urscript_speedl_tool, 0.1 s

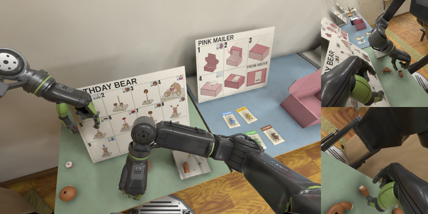R -86 570 98, -30 95 0, 3 1 -100, 20, tips 15 22 124, 16 72 125, 6 43 75, -10 40 66, -21 39 60. L -219 397 223, 11 91 -41, -97 0 -26, 28, tips 15 -17 125, 15 -77 126, 6 -43 74, -10 -40 66, -22 -40 59. Base. Head 0 53. Camera 628, 0 80 60, 100 0 0

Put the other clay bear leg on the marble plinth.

speedl(in_tool([0.011, 0.000, 0.002, 0.00, 0.00, 0.00]), a=5) # right
rq_move(201) # right
set_thumb([0.000, 0.000, 0.000]) # right
set_index([0.000, 0.000, 0.000]) # right
set_middle([0.000, 0.000, 0.000]) # right
set_ring([0.000, 0.000, 0.000]) # right
set_little([0.000, 0.000, 0.000]) # right
speedl(in_tool([0.005, -0.007, 0.003, 0.00, 0.00, 0.00]), a=5) # left
rq_move(179) # left
set_thumb([0.000, 0.000, 0.000]) # left
set_index([0.000, 0.000, 0.000]) # left
set_middle([0.000, 0.000, 0.000]) # left
set_ring([0.000, 0.000, 0.000]) # left
set_little([0.000, 0.000, 0.000]) # left
set_base([0.000, 0.000, 0.00])
set_head([0.00, 0.00])
